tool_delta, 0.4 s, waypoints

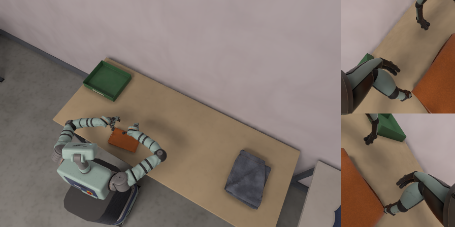R -251 1840 747, -1 100 -7, 14 7 99, 59, tips 13 3 105, 17 75 105, 4 75 105. L -419 1843 804, -4 100 -7, -51 -9 -86, 55, tips 12 -6 104, 18 -73 105, 3 -73 105. Base. Camera 2741, 2 90 44, 100 -2 0

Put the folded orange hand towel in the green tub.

R506500528510500498492t500503499i501497500m500496500 L505501527490499503493t500497500i500504500m500503500 B500500500
